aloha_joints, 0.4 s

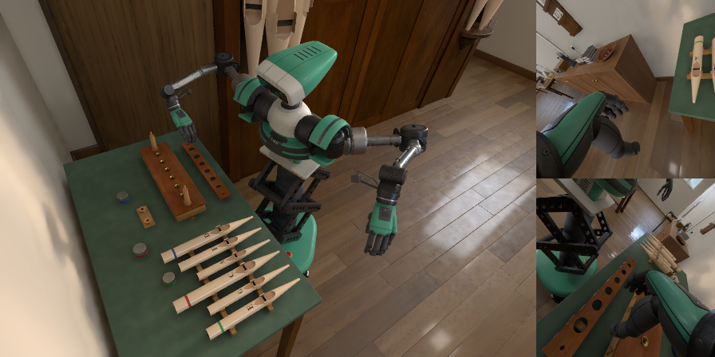R joints 82 116 -80 115 134 -82 -92, 280 -414 154, 1 3 -100, 6 100 3, 74, tips 15 2 125, 21 91 126, 4 91 125, -13 92 121, -28 94 108. L joints 85 133 -60 125 93 -67 28, 303 537 283, 0 -1 -100, -87 -49 0, 62, tips 15 -9 125, 21 -85 126, 4 -86 125, -12 -86 122, -26 -84 111. Torso joints 216. Base. Camera 964 640 1093, -56 -44 -70, -67 74 6
[1.476, 2.318, -1.044, 2.180, 1.629, -1.163, 0.493, 0.64, 0.015, -0.009, 0.125, 0.021, -0.085, 0.126, 0.004, -0.086, 0.125, -0.012, -0.086, 0.122, -0.026, -0.084, 0.111, 1.435, 2.019, -1.389, 2.015, 2.334, -1.423, -1.607, 0.77, 0.015, 0.002, 0.125, 0.021, 0.091, 0.126, 0.004, 0.091, 0.125, -0.013, 0.092, 0.121, -0.028, 0.094, 0.108, 0.216, 0.000, 0.000, 0.000]

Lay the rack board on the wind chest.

[1.477, 2.319, -1.045, 2.180, 1.629, -1.162, 0.492, 0.64, 0.015, -0.008, 0.125, 0.021, -0.084, 0.126, 0.004, -0.086, 0.125, -0.012, -0.086, 0.122, -0.027, -0.087, 0.109, 1.405, 1.823, -1.354, 2.034, 2.250, -1.596, -1.815, 0.77, 0.015, 0.002, 0.125, 0.021, 0.091, 0.126, 0.004, 0.091, 0.125, -0.013, 0.092, 0.121, -0.027, 0.094, 0.107, 0.216, 0.000, 0.000, 0.000]
